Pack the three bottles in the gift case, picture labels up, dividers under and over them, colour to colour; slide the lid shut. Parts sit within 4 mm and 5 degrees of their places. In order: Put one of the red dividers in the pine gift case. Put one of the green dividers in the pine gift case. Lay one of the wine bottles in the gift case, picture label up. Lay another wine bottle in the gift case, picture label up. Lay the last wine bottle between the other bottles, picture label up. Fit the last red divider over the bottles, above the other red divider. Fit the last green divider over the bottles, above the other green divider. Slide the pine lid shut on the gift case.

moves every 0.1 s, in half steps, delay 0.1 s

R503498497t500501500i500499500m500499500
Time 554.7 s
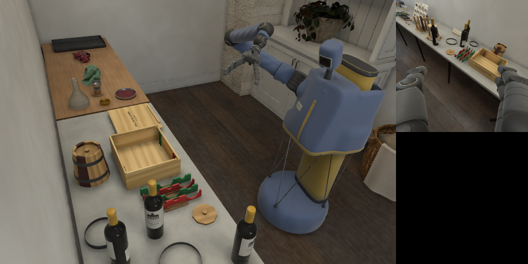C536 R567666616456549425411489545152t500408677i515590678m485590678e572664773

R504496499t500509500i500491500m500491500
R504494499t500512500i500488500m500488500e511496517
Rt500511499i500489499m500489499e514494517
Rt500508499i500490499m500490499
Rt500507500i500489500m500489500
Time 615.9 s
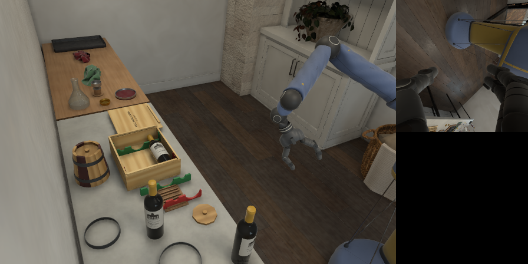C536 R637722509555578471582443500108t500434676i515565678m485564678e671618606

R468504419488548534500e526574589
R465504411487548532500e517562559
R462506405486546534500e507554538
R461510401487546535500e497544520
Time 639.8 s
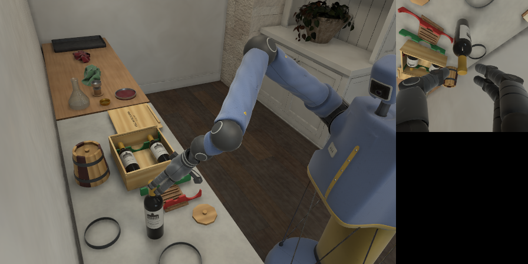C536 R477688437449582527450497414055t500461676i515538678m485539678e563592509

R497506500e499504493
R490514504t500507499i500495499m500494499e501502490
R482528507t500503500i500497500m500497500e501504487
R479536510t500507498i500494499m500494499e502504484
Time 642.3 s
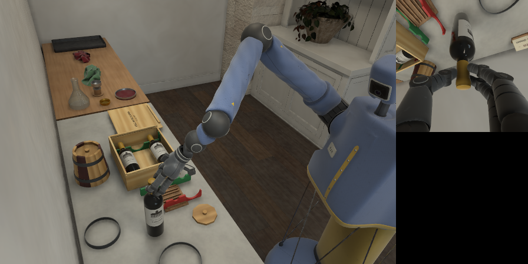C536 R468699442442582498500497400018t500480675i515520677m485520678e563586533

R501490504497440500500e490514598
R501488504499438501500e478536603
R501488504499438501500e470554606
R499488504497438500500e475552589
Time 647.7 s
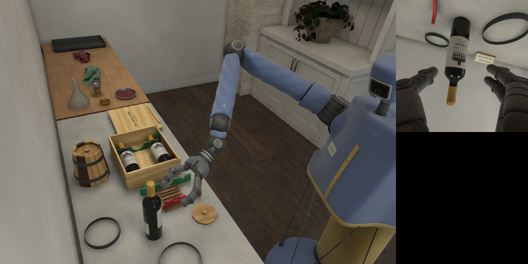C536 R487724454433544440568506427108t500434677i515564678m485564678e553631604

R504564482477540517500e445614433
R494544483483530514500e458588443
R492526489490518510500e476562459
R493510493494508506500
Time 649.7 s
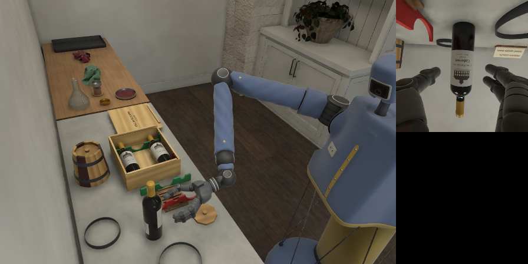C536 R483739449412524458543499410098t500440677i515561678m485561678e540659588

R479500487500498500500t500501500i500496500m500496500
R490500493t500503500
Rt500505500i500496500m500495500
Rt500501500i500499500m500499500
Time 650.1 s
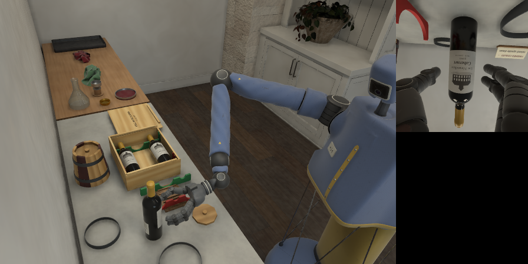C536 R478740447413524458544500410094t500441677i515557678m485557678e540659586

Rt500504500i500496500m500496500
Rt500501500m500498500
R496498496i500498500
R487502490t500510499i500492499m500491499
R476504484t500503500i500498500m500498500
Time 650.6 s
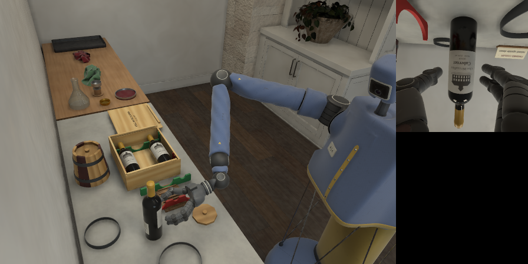C536 R477740446413524457544500410086t500445677i515553678m485553678e540659586

R470506481501500501500t500499500i500501500m500501500
R469506480t500496500i500503500e493508479
R472506483t500505500i500495500m500495500
R480504489t500512500i500488500m500488500
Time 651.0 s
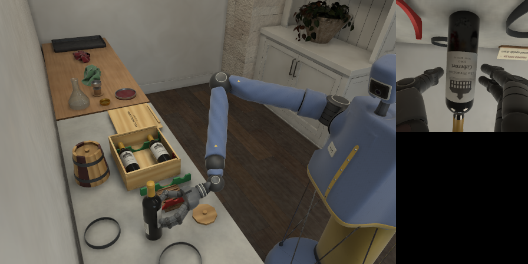C536 R471742443413524457544500410082t500447677i515552678m485551678e538661583

R490502493t500512500i500488500m500488500
R496498496t500502500i500499500m500499500
R499498496t500514498i500493499m500491499
Rt500526494i500483497m500481497
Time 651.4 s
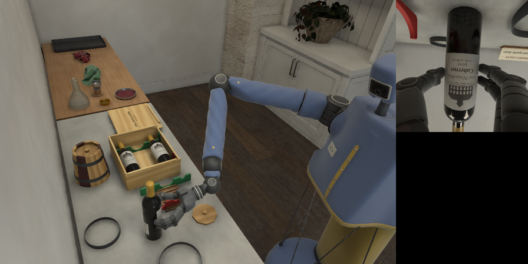C536 R468743442413524458544501410070t500452677i515545678m485545678e538662581

Rt500532491i500477495m500475495
Rt500524495i500483497m500481497
Rt500507499i500494499m500494499
Rt500498500i500501500m500501500
Rt500497500i500503500m500502500
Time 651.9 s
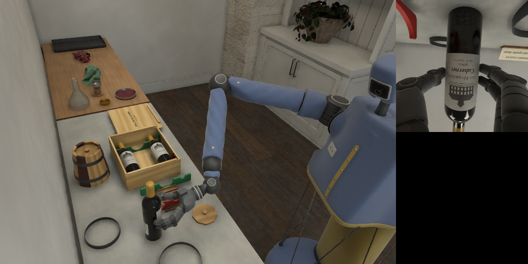C536 R468743441413524458544501410069t500454676i515545678m485546678e538663581

Rt500497500i500503500m500503500
hold
hold
R499498496500498500500
R497498494t500504500i500496500m500496500
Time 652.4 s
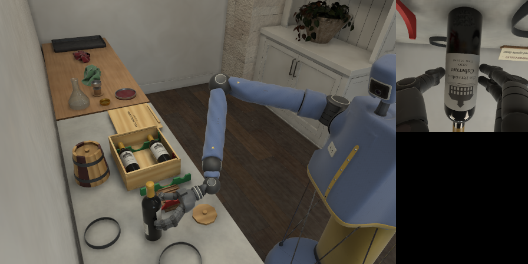C536 R467743441413524457544500410075t500451676i515548678m485549678e538663581

R500498494499498499500t500505500i500495500m500489500
Rt500500501i500495500
Rt500501500i500499500m500500499
Rt500514498i500492499m500492498
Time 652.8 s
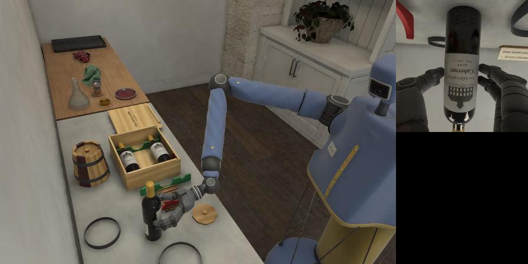C536 R467743441413525456545500411072t500450677i515545678m485544679e538663581

Rt500527495i500483497m500483497
Rt500536491i500475495m500475495
Rm500475495
Rt500535490i500474494m500473494
Rt500535491
hold
R503496497
R503490497
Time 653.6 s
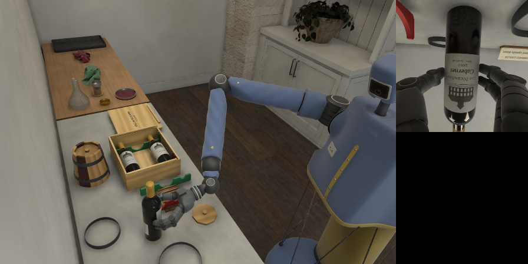C536 R467743441413525456545500411068t500453676i515544678m485544678e538663581

R503480497
R503460500501498501500e506482514
R500438506504496501500e511466528
R496420518511488497500e521452550
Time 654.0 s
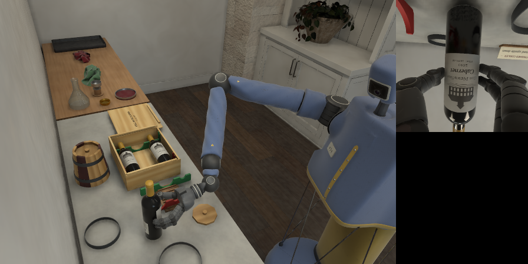C536 R467739441414525456546501411068t500454676i515544678m485545678e538662582

R493408535520480494500e532432567
R487406558526472492500e546410581
R481416578531468489500e556404585
R473424595534466489500e562412585
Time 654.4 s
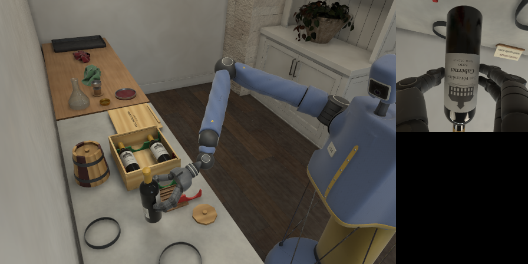C536 R465724450423537447560511420068t500454676i515544678m485545678e545647595

R471432604534466489500e562424577
R471446607534466489500e556438563
R470450609533466490500e549446547
R470456609533468490500e539452531
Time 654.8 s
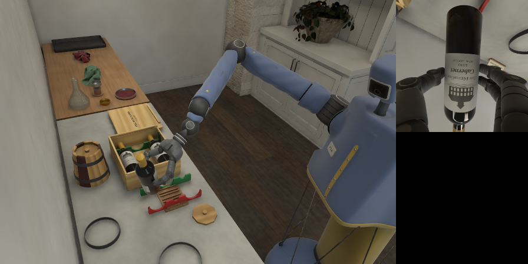C536 R459713472442557442579522442068t500454676i515544678m485545678e558630612

R468460613531470492500e531454517
R468464610531470492500e518478513
R468470613533470490500
R468476613533468490500e499482484
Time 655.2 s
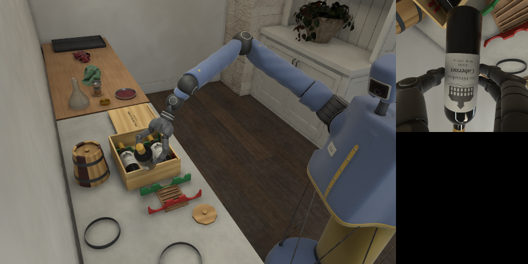C536 R453707496460573446591526468068t500454676i515544678m485545678e566621617

R467476612533468490500e489484472
R468482610533470490500e478490457
R467488612533468490500e468492442
R468496610535466490500e458496423
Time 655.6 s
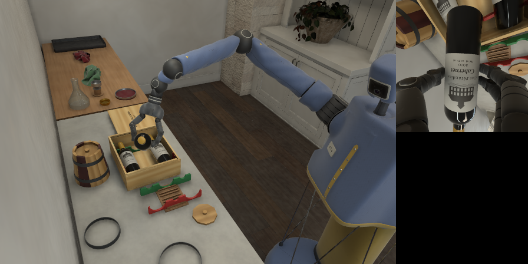C536 R446705521478587457597523496068t500454676i515544678m485545678e565617613

R468502607535466490500e445506408
R471514599537466489500e441506387
R474526590537466489500e441500367
R478534572537466492500e444506361
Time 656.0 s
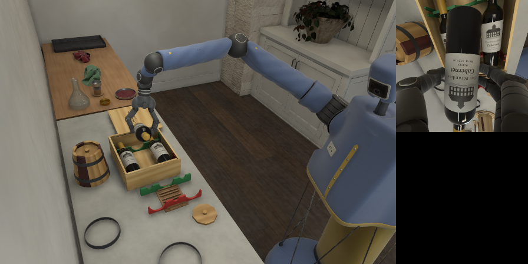C536 R440709544494597476596512525068t500454676i515544678m485545678e556617597

R484536555534470492500e451516368
R493530535527478493500e462524397
R496520521518486496500e472524426
R500506508510492499500e482520453
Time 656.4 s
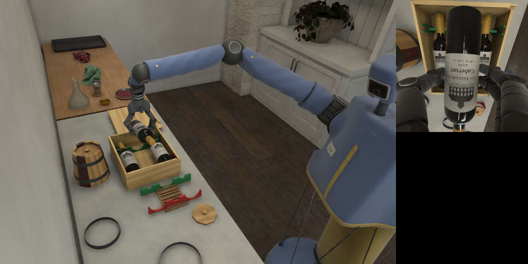C536 R437718555503600495590500545068t500454676i515544678m485545678e548617575

hold
hold
hold
hold
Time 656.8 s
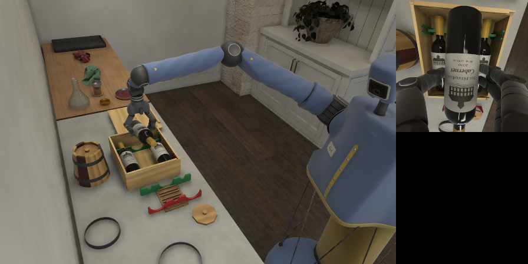C536 R437720555503600497588498547068t500454676i515544678m485545678e547618572

hold
R506492500
hold
hold
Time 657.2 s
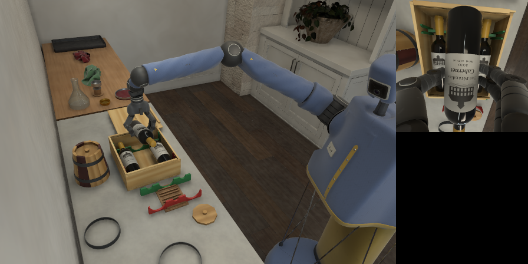C536 R437720555504600498588498547068t500454676i515544678m485545678e547618572

hold
R503498497500502503500
R503512497
R504530499499502504500e489544525
R504540499499502504500e490550532
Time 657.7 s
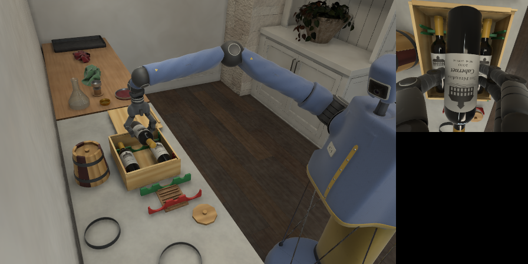C536 R437722555502600498589499546068t500454676i515544678m485545678e547619574

R504546501499502504500e487544521
R504544499e486546511
R504540496e483554508
R506538497e484550504
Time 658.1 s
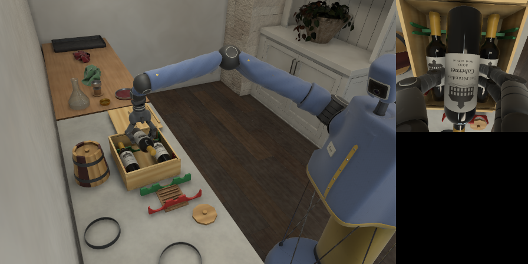C536 R436734556500600497589501545068t500454676i515544678m485545678e546627581

R504532499e486536494
R504524499e489528491
R503516497e489528491
R504510499e490522490
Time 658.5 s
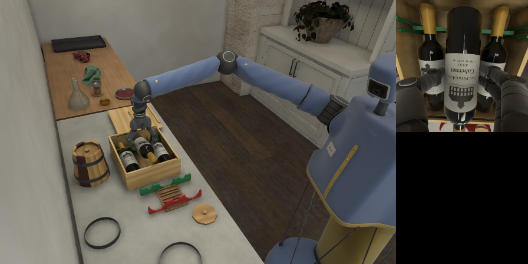C536 R437743556500600497589501545068t500454676i515544678m485545678e544633583

R504508499e490522490
R504506499e490518487
R504504499
R503500497
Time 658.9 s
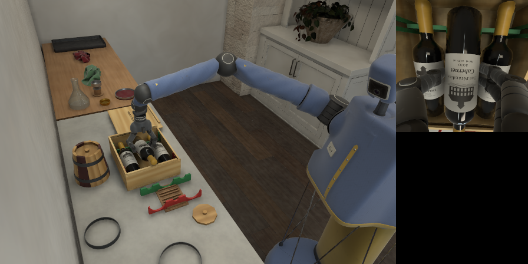C536 R437748556500600497589501545068t500454676i515544678m485545678e543636584

R504498499
R504494499
hold
hold
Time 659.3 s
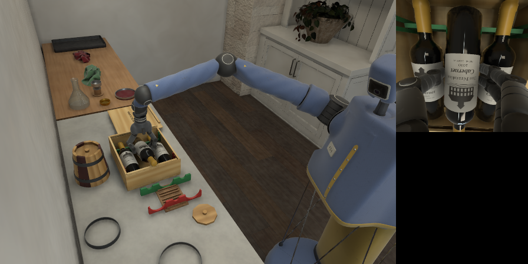C536 R437749555500600497589502545068t500454676i515544678m485545678e543637584

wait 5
R503492497
R503496497t500526494i500480496m500479496
Rt500509499i500493499m500493499
Rt500499500i500501500m500501500
Rt500498500i500502500m500502500
Rt500497500i500503500m500503500
Rt500497500i500503500m500503500
hold
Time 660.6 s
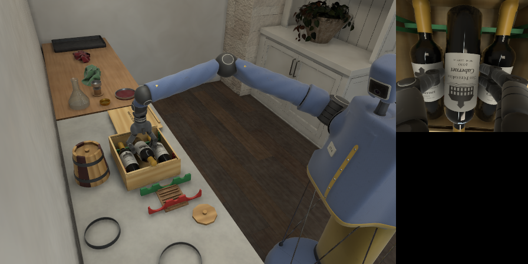C536 R437749555500600497589502545075t500450676i515547678m485548678e543637584

Rt500499500i500502500m500501500
hold
R503492500
R503484500
R501470499
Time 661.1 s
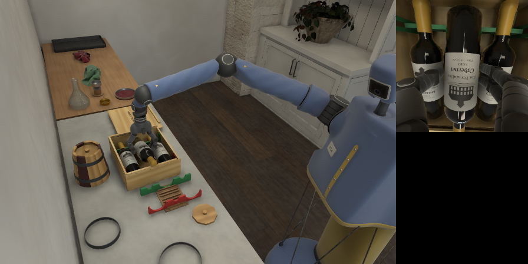C536 R437749555500600497589502545078t500449676i515549678m485549678e543637584

R503458497
R504446499
R507440496
R511440483499500499500
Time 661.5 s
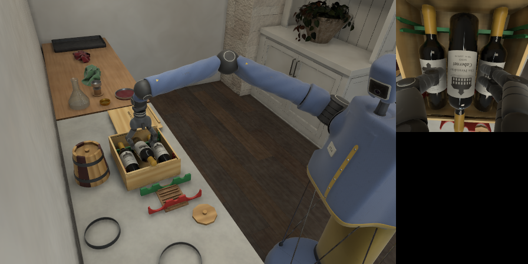C536 R437740556500600497589502545078t500449676i515549678m485549678e544633583

R517448466497500494500t500504500i500496500m500496500
R526462446496498490500t500512500i500488500m500488500
R534472427494496489500t500512500i500488500m500488500
R542480417493498487500t500501500i500499500m500499500
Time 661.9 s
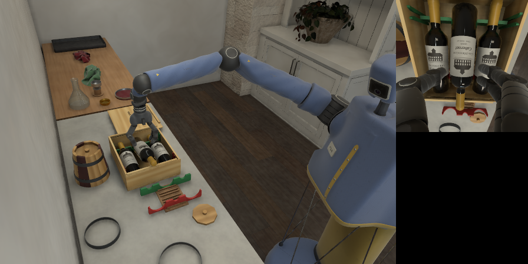C536 R440731547504600494589499546065t500456677i515543678m485543678e545627580

R544480414492498486500t500509499i500493499m500493499
R541482422492498486500t500503500i500497500m500496500e488498448
R536484431492498486500t500509498i500493499m500493499e492488443
R527488448494498489500t500519495i500485497m500485497e493494450
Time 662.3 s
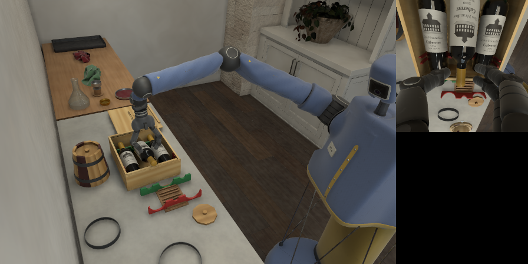C536 R449727530513598489588494547051t500463676i515536678m485536678e544625573

R519492465496498493500t500504500i500498500m500497500
R510496485t500494502i500503501m500503501
hold
R504496499
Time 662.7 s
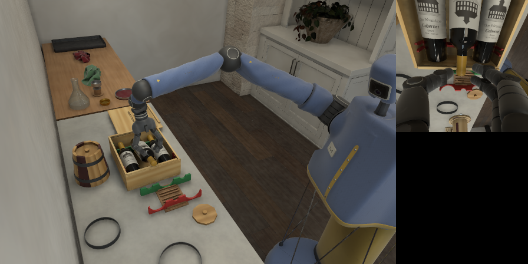C536 R452726524518597486587491548043t500467676i515533677m485532677e544623568

hold
hold
hold
R504504499t500502500i500499500m500499500
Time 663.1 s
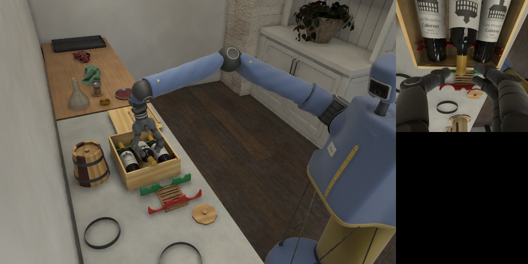C536 R452726523518597486587491548050t500463677i515535678m485535678e544623568

R506514497t500511498i500492499m500492499
R507526496500500503500t500503500i500498500m500498500
R510534496t500512497i500491498m500490498
R510534496500502503500t500498501i500501501m500501501
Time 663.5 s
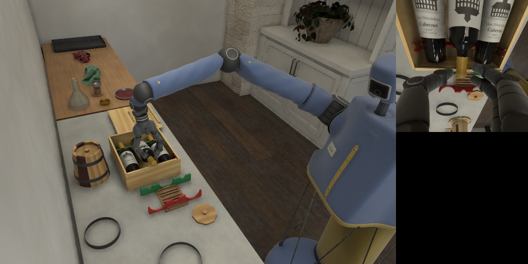C536 R452730523517598486587492548039t500469676i515531677m485531677e544624569

R509532494t500497501
R507526496
R507518496499500501500
R506510494
